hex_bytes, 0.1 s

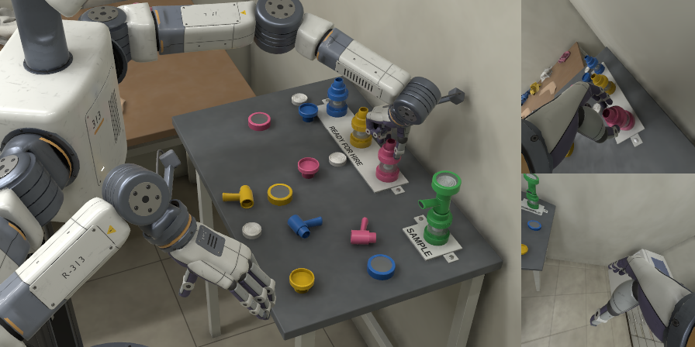R -58 867 732, 0 100 0, 99 0 -14, 96, tips 15 -12 123, 21 106 124, 4 106 125, -13 107 122, -28 104 102. L 273 1094 1342, 0 100 0, 32 0 -95, 44, tips 15 -17 124, 23 -76 125, 6 -77 125, -10 -40 66, -22 -39 60. Base. Camera 1186, -1 66 75, 100 1 0

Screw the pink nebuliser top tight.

8008008008008008000008008008008008008008008008008008008008008008008047FD812800800800A158007E180080081A800800820800800800800800800800800800800
